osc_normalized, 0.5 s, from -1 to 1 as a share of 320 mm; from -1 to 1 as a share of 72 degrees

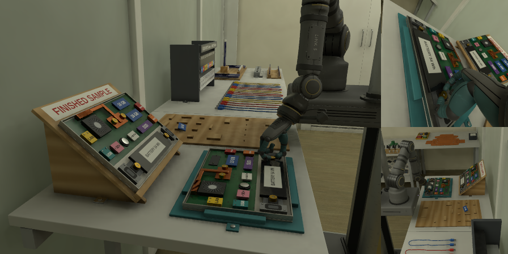R 227 346 782, -1 0 -100, 82 57 0, 9, tips 14 23 90, 15 51 90, 5 36 60. Base. Camera 254 1166 1124, 22 -93 -30, -97 -23 -1

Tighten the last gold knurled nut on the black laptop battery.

[0.001, -0.002, 0.002, 0.000, 0.000, 0.000, 0.84, 0.001, 0.010, 0.003, -0.001, -0.003, 0.005, 0.000, 0.000, 0.004, 0.000, 0.000, 0.000]
